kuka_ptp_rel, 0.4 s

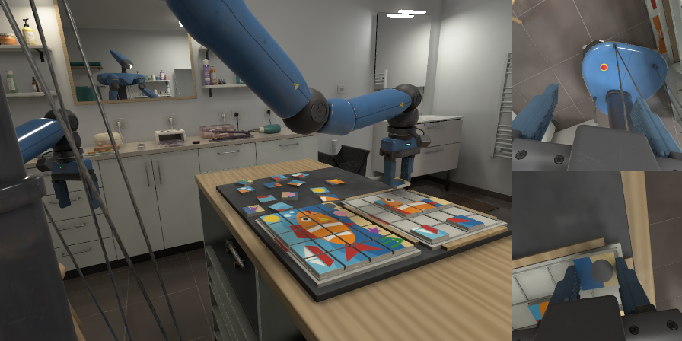R joints 47 39 59 4 -94 -80, 490 -642 922, 9 -1 -100, 54 -84 6, 47. L joints 1 -32 140 0 -109 -1, 235 216 911, 0 0 -100, 0 -100 0, 94. Torso joints 733. Base. Camera -368 -460 1172, 93 25 -25, 25 -97 -6

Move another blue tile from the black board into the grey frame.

R: PTP_REL {A1 0.98, A2 1.43, A3 -3.46, A4 0.03, A5 2.18, A6 -3.48}
R: GRIP(35.9)
L: PTP_REL {A1 -0.21, A2 -0.01, A3 0.03, A4 -0.03, A5 -0.01, A6 0.20}
